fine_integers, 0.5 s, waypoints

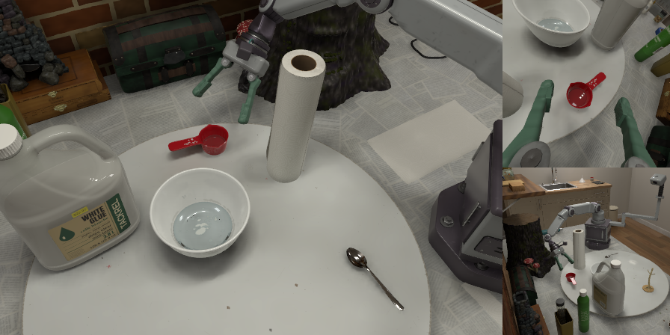R 573 -52 106, 27 70 -66, 96 -26 12, 100. Camera 296 572 777, 20 -58 -79, -94 -33 1
57322,-5222,10594,-19752,-15951,-9973,9970

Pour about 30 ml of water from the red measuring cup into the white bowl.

56875,-6141,15515,-19707,-15964,-9924,9970
